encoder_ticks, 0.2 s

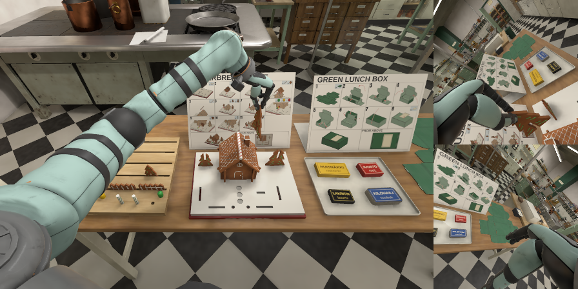R joints 129 107 -105 124 -126 98 -145, 395 -385 1277, -1 0 -100, 91 -42 -1, 81, tips 13 -10 103, 18 89 104, 3 90 105. L joints 66 34 -32 74 96 -88 12, 601 102 1134, 4 -5 -100, -63 77 -7, 0, tips 13 -30 105, 14 -43 105, 5 -38 54. Torso joints 353. Base. Camera 86 30 1486, 65 27 -71, 37 -93 -1
3511,3263,859,3453,611,3164,398,81,13,-10,103,18,89,104,3,90,105,2794,2438,1684,2885,3139,1049,2190,0,13,-30,105,14,-43,105,5,-38,54,353,0,0,2048

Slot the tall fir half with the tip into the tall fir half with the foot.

3511,3264,859,3454,612,3164,398,81,13,-10,103,18,89,104,3,90,105,2846,2359,1681,2767,3169,1049,2063,0,15,-39,102,14,-40,104,5,-38,54,353,0,0,2048
